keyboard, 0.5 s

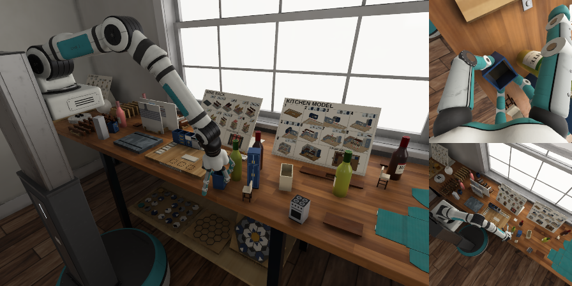R -8 552 806, 13 93 34, 93 0 -37, 49, tips 0 -32 146, 103 -34 137, 18 27 146, -19 27 146, -101 -33 139. Base. Camera 614, -3 45 89, 100 6 0

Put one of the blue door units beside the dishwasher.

> a11 r58 w11 e2 x15 index -8 2 5 middle 0 -1 1 little 7 2 4
